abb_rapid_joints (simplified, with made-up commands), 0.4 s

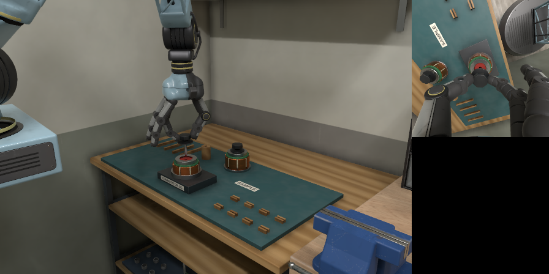R joints 41 34 51 127 -44 38 -116, 563 14 166, 0 0 -100, -93 37 0, 28, tips 0 -26 175, 30 94 176, 0 24 177, -30 98 175. Torso joints 588. Camera -25 -826 497, 59 74 -32, 78 -63 -3
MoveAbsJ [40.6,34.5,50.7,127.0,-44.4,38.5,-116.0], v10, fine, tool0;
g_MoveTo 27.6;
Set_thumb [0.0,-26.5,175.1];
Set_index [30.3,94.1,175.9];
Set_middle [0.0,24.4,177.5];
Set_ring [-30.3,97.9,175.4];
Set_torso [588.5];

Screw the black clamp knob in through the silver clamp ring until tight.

MoveAbsJ [39.3,35.5,49.2,127.0,-45.7,37.8,-114.9], v30, fine, tool0;
g_MoveTo 12.8;
Set_thumb [0.0,-0.9,164.3];
Set_index [30.3,94.2,175.8];
Set_middle [0.0,-14.6,158.5];
Set_ring [-30.3,98.0,175.3];
